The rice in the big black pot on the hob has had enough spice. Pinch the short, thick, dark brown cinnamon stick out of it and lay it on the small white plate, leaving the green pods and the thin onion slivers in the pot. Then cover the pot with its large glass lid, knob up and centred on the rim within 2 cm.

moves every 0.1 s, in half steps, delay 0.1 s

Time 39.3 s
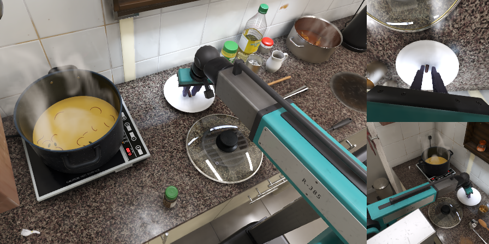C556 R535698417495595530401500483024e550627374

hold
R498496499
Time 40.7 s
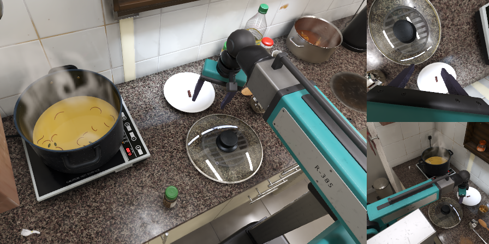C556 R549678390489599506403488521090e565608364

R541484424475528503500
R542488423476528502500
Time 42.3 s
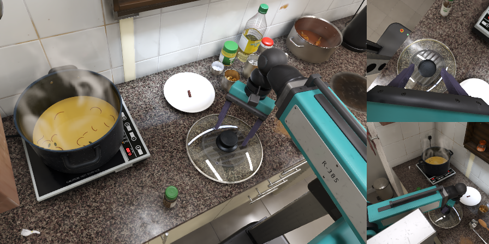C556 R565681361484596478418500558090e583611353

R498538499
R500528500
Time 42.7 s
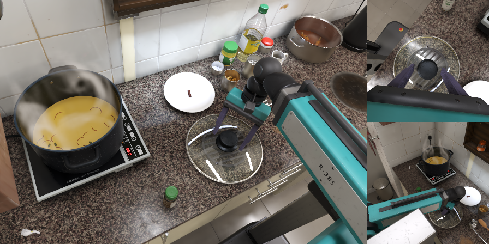C556 R565688361484596478418500558090e583617353

hold
R498500499500500500460
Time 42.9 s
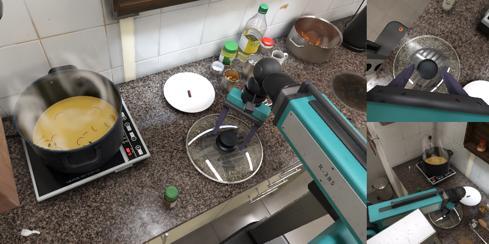C556 R565688361484596478418500558090e583618353

R500500500500500500460
R500500500500500500460
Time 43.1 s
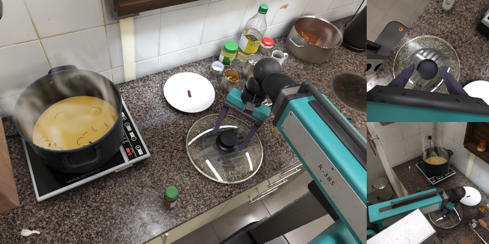C556 R565688361484596478418500558089e583618353

R500500500500500500460
R500500500500500500460
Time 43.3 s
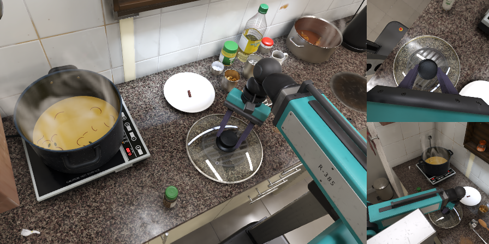C556 R565688361484596478418500558060e583618353

R500500500500500500490
R500496500500500500490
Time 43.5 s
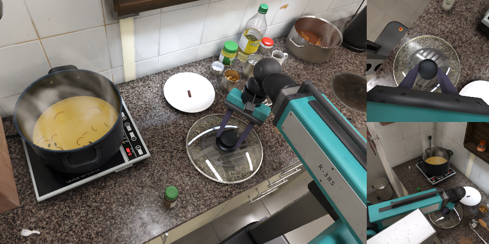C556 R565688361484596478418500558059e583618353

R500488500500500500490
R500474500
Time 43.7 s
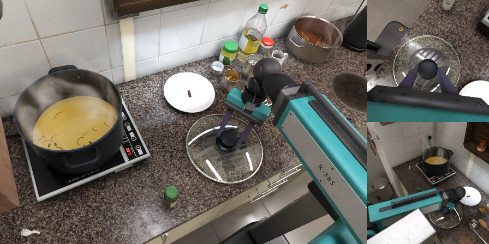C556 R565688361484596478418500558059e583618353

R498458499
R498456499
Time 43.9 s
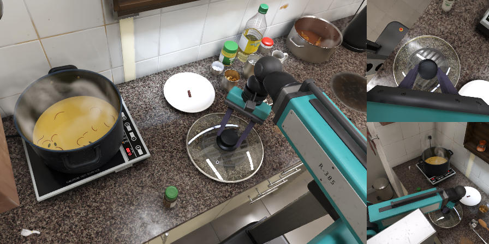C556 R565686361484596478418500558059e583617353

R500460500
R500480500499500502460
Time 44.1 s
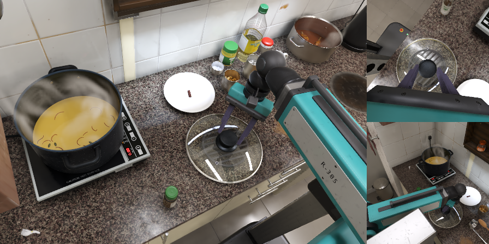C556 R565681361484596478418500558060e583613353

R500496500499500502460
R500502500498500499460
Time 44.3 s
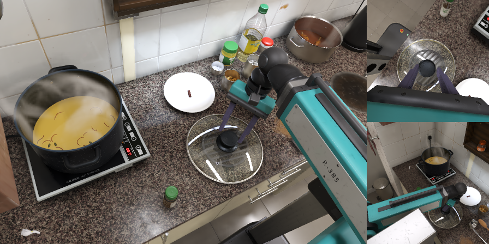C556 R565680361484596478418499558060e583611353

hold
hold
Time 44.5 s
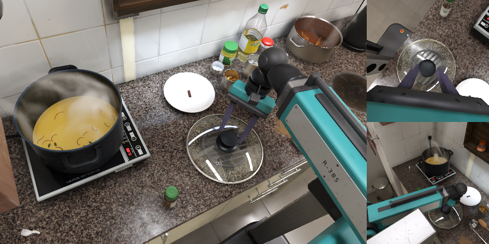C556 R565680361484596477418500558060e583611353

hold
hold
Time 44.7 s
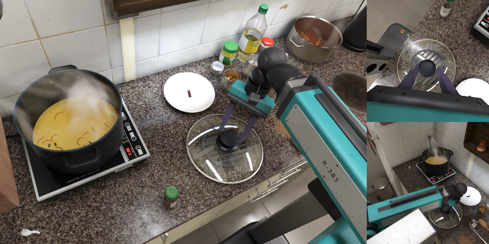C556 R565680361484596477418500558060e583611353

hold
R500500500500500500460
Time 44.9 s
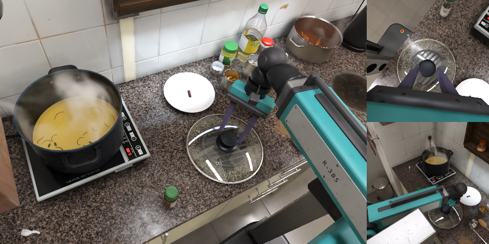C556 R565680361484596477418500558047e583611353

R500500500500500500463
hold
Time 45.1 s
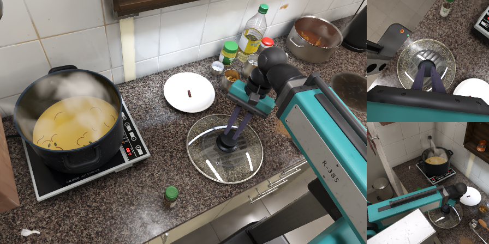C556 R565680361484596477418500558020e583611353

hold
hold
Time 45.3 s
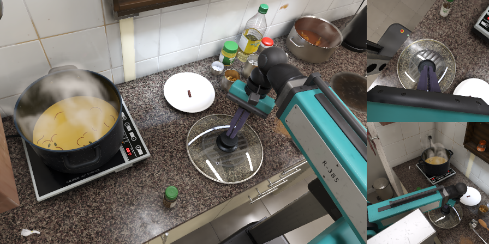C556 R565680361484596477418500558000e583611353

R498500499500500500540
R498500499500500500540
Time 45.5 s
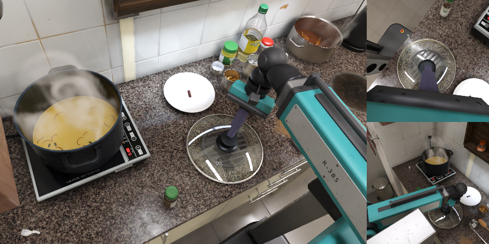C556 R565680361484596477418500558000e583611353

R500500500500500500540
R500498500500500500540
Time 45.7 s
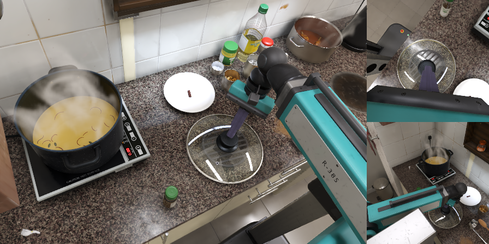C556 R565680361484596477418500558000e583611353

R500498500500500500540
R500500500500500500540
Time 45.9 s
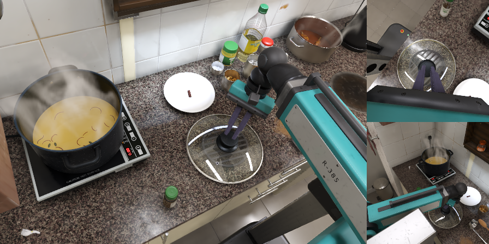C556 R565680361484596477418500558017e583611353

R500500500500500500540
R500500500500500500533
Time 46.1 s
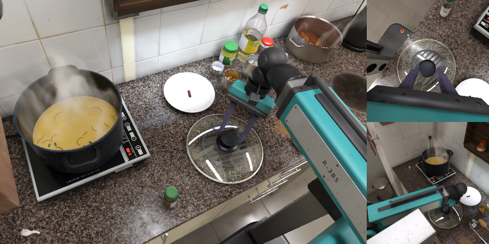C556 R565680361484596477418500558067e583611353

hold
hold
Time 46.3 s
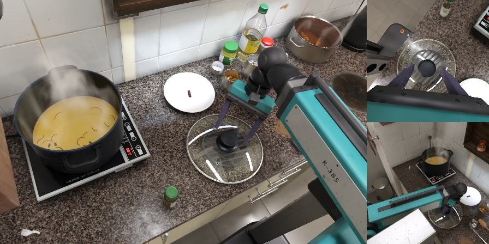C556 R565680361484596477418500558090e583611353

R498502499
R498510499
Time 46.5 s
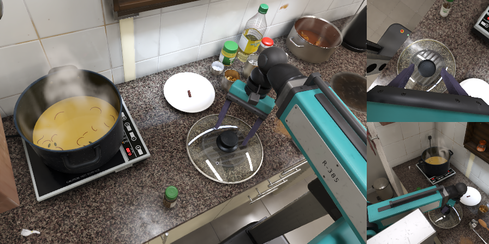C556 R565680361484596477418500558090e583611353

R500520500
R501530498
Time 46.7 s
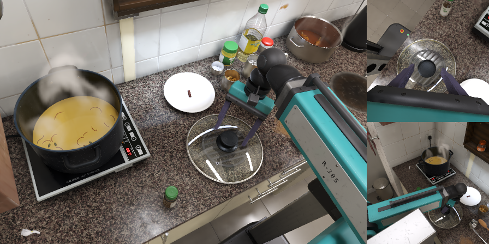C556 R565681361484596477418500558090e583612353

R501536498
R500532500
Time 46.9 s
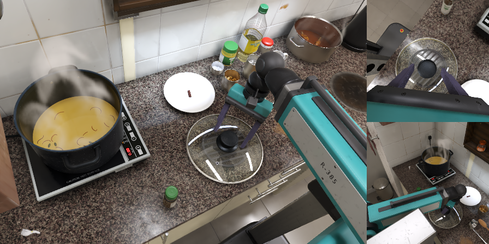C556 R565685361484596477418500558090e583614353

R500522500
hold
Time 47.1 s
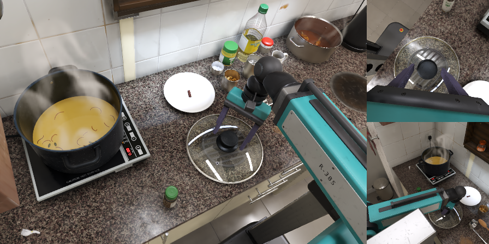C556 R565688361484596477418500558090e583617353

hold
R500500500500500500460
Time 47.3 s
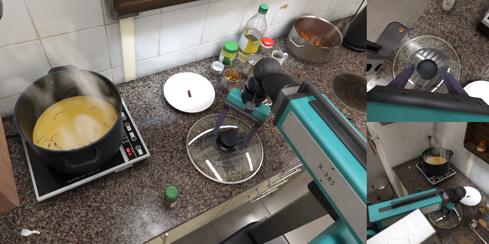C556 R565688361484596477418500558090e583618353

R500500500500500500460
R500500500500500500460
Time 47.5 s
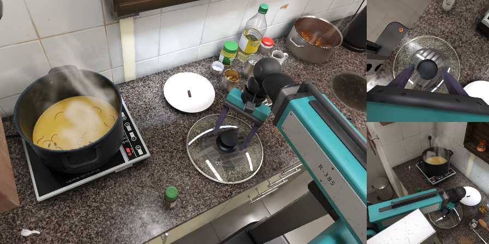C556 R565688361484596477418500558090e583618353

hold
R500500500500500500460
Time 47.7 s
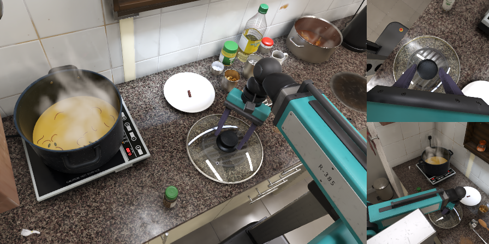C556 R565688361484596477418500558075e583618353

R500500500500500500490
R500500500500500500490
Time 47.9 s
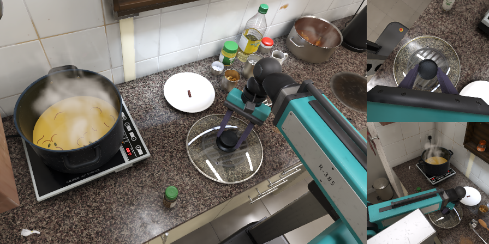C556 R565688361484596477418500558059e583618353

R500494500500500500490
R500486500
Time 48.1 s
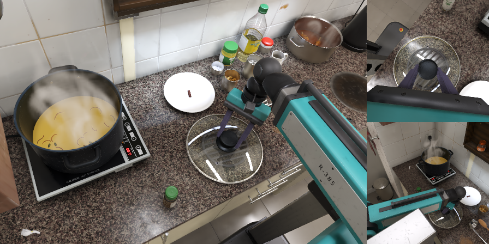C556 R565688361484596477418500558059e583618353

R500470500
R498456499
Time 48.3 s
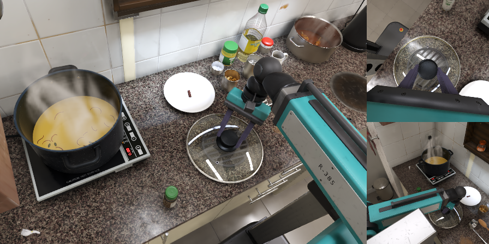C556 R565687361484596477418501558059e583618353

R500452500
R500462500
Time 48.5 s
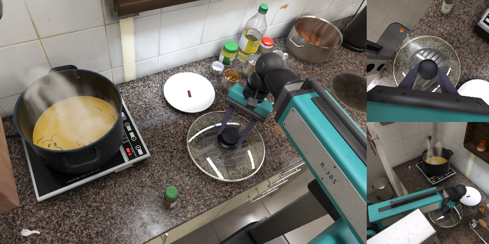C556 R565683361484596477418500558059e583614353

R500476500
hold
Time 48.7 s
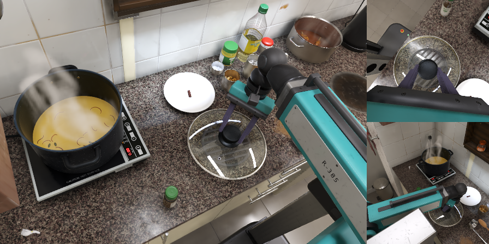C556 R565680361484596477418500558059e583611353

hold
R496484500500502500500
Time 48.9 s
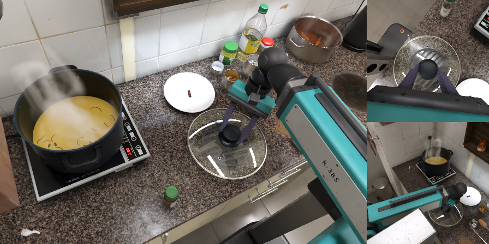C556 R565680361484596477418500558059e583611353

R487468499
R472444500502504501500
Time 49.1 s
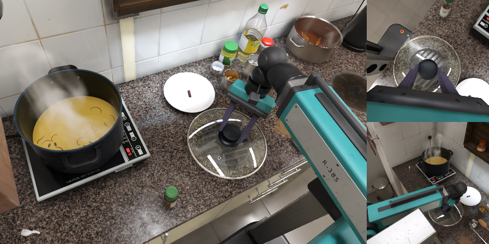C556 R564678361484596477419501558059e583610353

R460422501502508501500
R452406499499510502500
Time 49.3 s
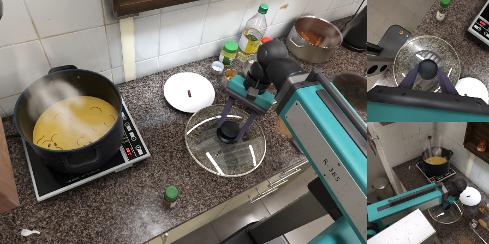C556 R561672361484596478420500560059e581606352

R445398497499510502500
R443394498499510502500
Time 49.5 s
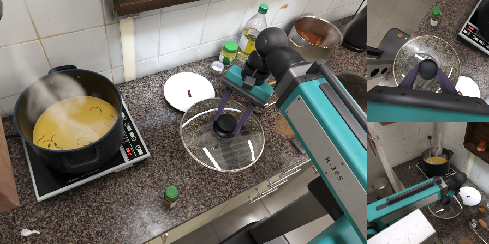C556 R556662361483596479422500563059e577599352

R440394499500510500500
R433402499500510500500
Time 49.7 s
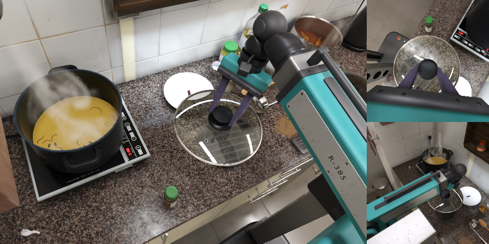C556 R550652361482596479425500566059e573590352

R424410498499510502500
R412420498501510503500
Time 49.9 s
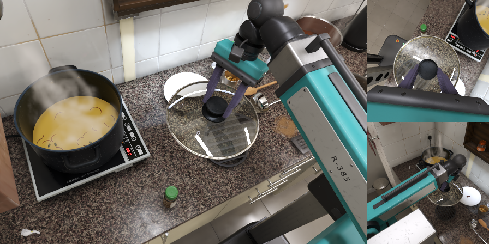C556 R543642361482596480427501569059e567582352

R405432499501510503500
R396448498499510502500
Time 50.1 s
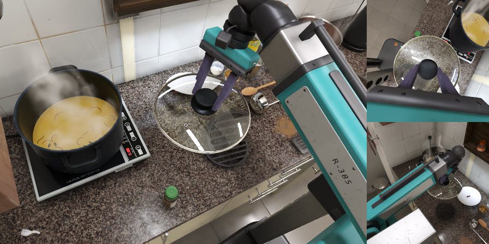C556 R533634360481596481430500572059e560575352

R390462497499510502500
R386476499499510502500
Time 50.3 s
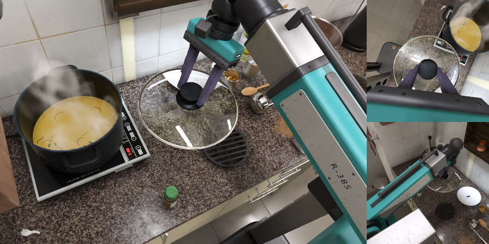C556 R522630360480596481433501574059e551570353

R384486498501510503500
R384492498502510501500
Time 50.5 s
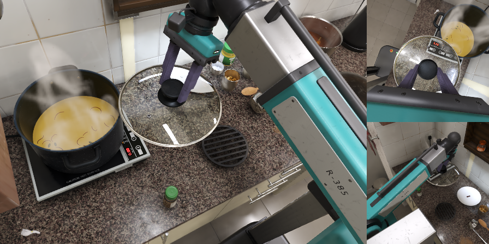C556 R513628360480596482435501576059e541568353

R383494497502510501500
R383494497499510502500
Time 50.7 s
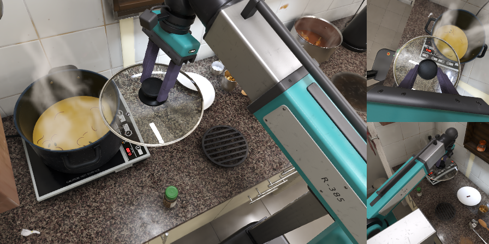C556 R501628360479596483438500579059e531567353

R384494498499510502500
R386494499499510502500
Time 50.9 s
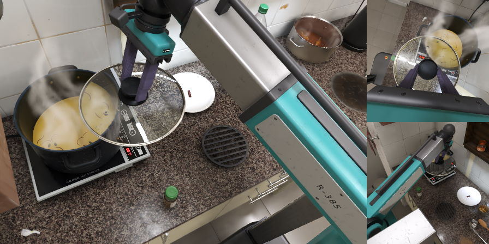C556 R486628359478596484442501581059e520567353

R384494498501508503500
R386496499501508503500
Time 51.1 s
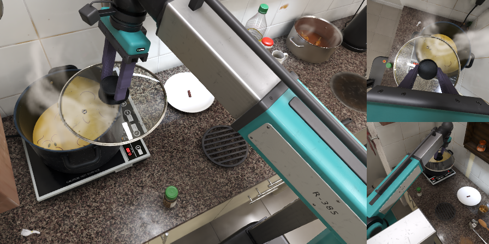C556 R474628359478596484445501584059e510567353

R392500498500508500500
R408508498500508500500
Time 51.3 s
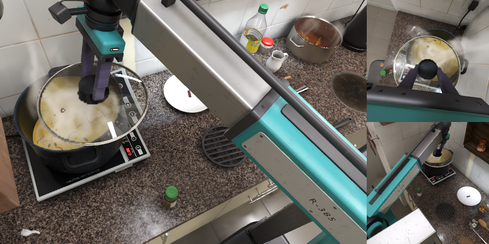C556 R465628359477596485447500585059e499567353

R428516499501506503500
R455518501
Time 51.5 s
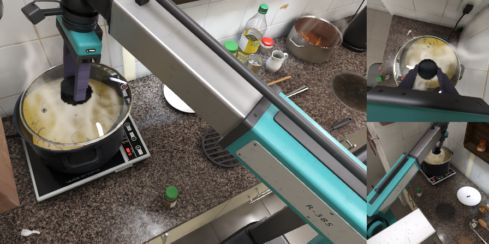C556 R452630359477596486450501587059e489568353

R474516501
R488506500
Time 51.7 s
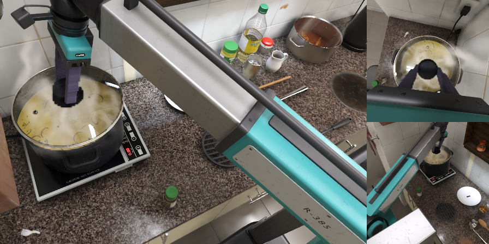C556 R448633359476596486450500587059e485570353

R498498499
hold
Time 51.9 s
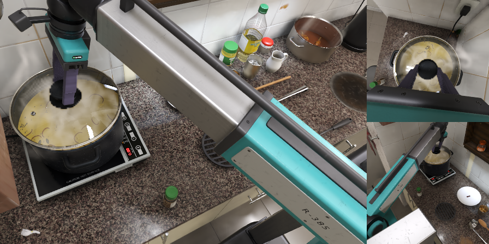C556 R447634359476596486450500587059e483572353

hold
hold
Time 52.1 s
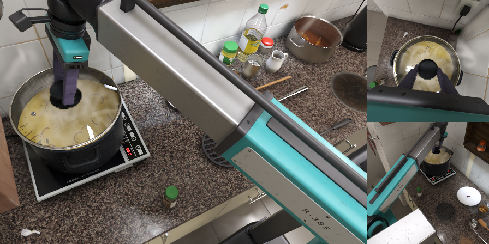C556 R447634359476596486450500587059e483572353

hold
hold
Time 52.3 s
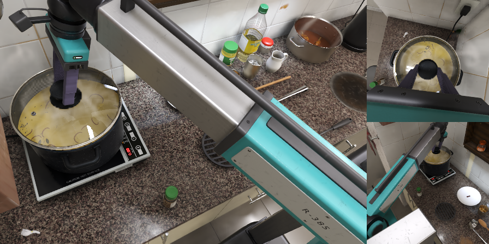C556 R447634359476596486450500587059e483572353

R503492499
hold
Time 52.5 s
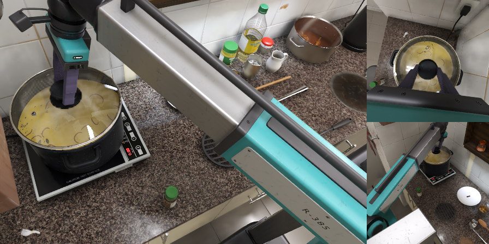C556 R447634359476596486450500587059e483572353

hold
hold
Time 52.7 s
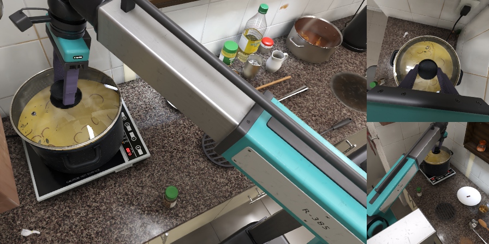C556 R447634359476596486450500587059e483571353

R503498499
R503504499
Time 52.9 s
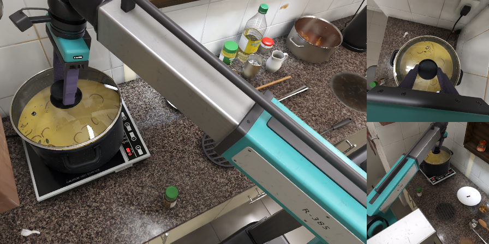C556 R447634359476596486450500587059e483571353

R503508499
R503508499
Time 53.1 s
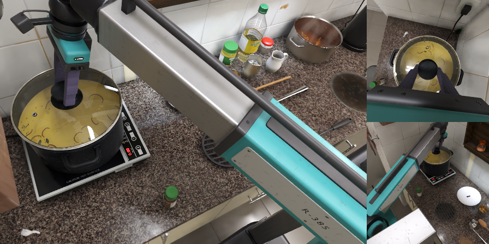C556 R447635359476596486450500587059e484572353

R503508499
R502506501
